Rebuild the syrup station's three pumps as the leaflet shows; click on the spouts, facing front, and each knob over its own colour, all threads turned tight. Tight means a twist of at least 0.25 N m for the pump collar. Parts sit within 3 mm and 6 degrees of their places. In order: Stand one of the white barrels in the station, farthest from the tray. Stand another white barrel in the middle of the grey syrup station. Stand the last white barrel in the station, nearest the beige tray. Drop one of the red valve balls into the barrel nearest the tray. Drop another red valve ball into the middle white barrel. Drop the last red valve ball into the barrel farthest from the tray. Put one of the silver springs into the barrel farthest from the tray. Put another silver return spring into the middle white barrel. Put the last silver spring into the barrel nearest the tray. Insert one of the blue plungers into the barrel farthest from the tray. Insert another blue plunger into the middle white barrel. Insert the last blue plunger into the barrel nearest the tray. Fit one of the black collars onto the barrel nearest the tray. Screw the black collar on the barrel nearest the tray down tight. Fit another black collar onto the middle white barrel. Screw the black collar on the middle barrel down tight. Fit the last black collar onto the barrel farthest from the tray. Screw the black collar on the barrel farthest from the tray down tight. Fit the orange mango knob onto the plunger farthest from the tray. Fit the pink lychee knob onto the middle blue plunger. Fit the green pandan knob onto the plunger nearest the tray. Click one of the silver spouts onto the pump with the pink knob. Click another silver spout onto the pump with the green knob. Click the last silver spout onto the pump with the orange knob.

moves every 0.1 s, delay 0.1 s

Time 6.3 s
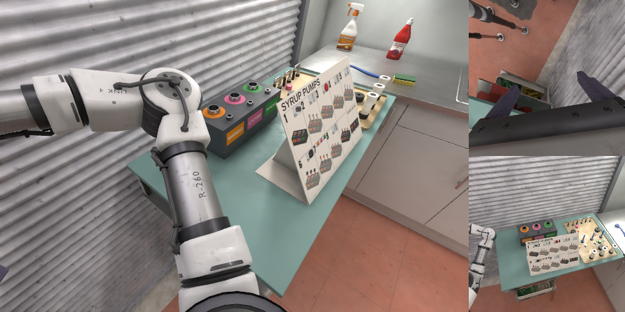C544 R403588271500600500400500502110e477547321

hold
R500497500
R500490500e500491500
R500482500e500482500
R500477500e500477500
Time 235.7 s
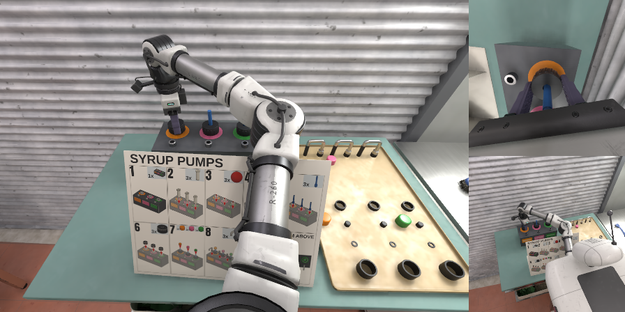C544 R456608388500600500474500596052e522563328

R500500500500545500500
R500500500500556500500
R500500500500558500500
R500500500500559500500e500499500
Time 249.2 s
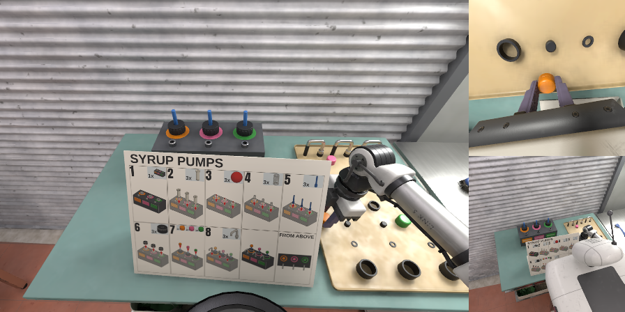C544 R565641325485599499512500401030e594582237

hold
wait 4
R499484503
R498468507
R496463512
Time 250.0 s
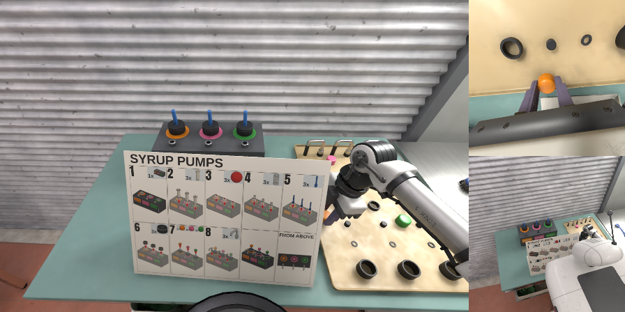C544 R565637326485599499512501401029e593581237

R493468517
R488471524
R484472531500499500500
R476475537500498500500
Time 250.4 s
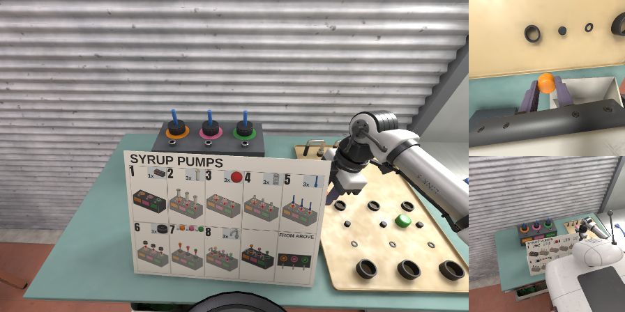C544 R561623334485599498512500401029e593573245

R470478540e491489549
R463480539500499500500
R460481537500499500500
R457481534500498500500
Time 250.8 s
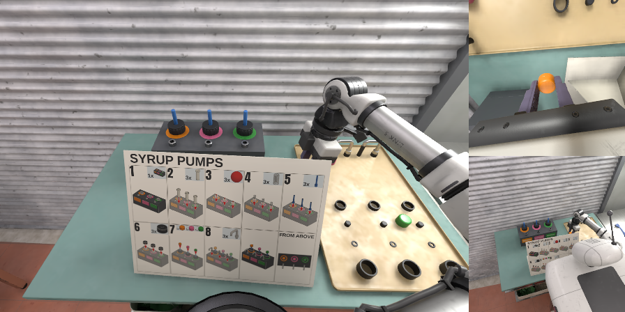C544 R548614349485599497514500401029e590567264

R455480530
R453480527501498501500
R452480525
R451480523501498500500
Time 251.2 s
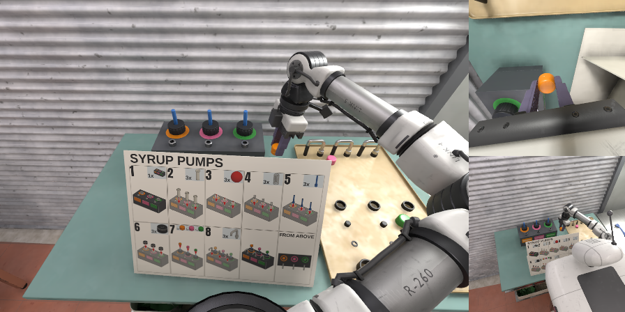C544 R530606361485599497517500401029e582561282

R450480522e472488537
R449480520500499500500e471491535
R449480519500498501500
R449481518
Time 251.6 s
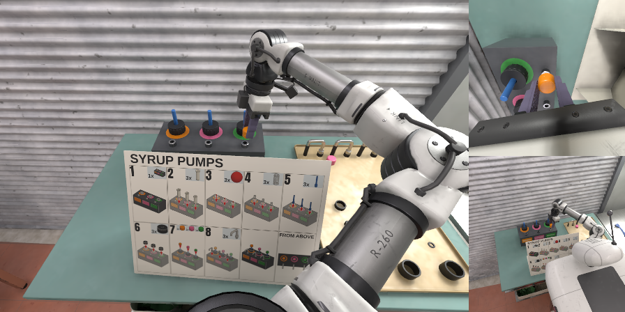C544 R509598370485599497519500402029e571557297

R448481517
R447482516501499500500
R447484517501498500500
R447486517500498500500
